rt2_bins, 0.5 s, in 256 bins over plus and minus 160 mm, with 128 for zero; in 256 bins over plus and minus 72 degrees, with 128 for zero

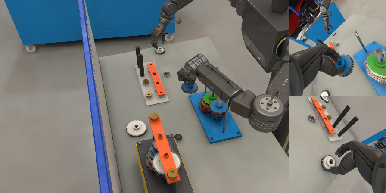R 447 -426 48, 0 1 -100, 87 50 0, 40, tips 12 13 104, 20 66 105, 5 66 105, -9 34 55, -18 33 50. L 435 55 159, 1 0 -100, -6 100 0, 20, tips 13 -22 104, 20 -57 106, 5 -54 105, -8 -34 48, -18 -34 43. Base. Camera 756 980 1047, -10 -71 -70, -97 21 -8

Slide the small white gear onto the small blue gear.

0 128 128 128 128 128 128 126 128 128 128 128 128 128 128 128 128 128 128 128 128 128 128 70 148 155 128 128 127 238 128 128 128 128 128 128 128 128 128 128 127 127 128 127 128 128 128 128
